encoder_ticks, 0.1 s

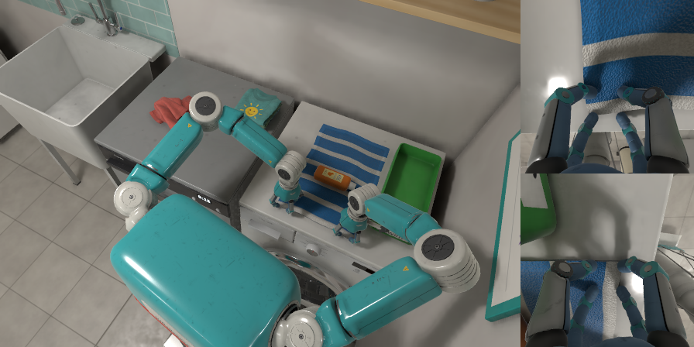R joints 126 58 -126 115 -65 53 98, 424 -219 864, 1 0 -100, -80 60 -1, 39, tips 0 -26 123, 26 0 123, 0 27 123, -26 0 123. L joints 108 29 -89 100 -76 74 52, 391 0 865, 0 0 -100, 79 -61 0, 40, tips 0 27 123, 26 0 123, 0 -26 123, -26 0 123. Torso joints 330. Base. Camera -111 -249 1871, 45 32 -83, 59 -81 1
3478,2710,616,3357,1308,2653,3159,39,0,-26,123,26,0,123,0,27,123,-26,0,123,3277,2376,1035,3180,1185,2891,2636,40,0,27,123,26,0,123,0,-26,123,-26,0,123,330,0,0,2048

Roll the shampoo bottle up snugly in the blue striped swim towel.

3473,2708,615,3355,1309,2651,3156,40,0,-27,123,27,0,124,0,27,123,-28,0,124,3277,2375,1034,3180,1185,2890,2637,40,0,27,123,26,0,123,0,-27,123,-26,0,123,330,0,0,2048
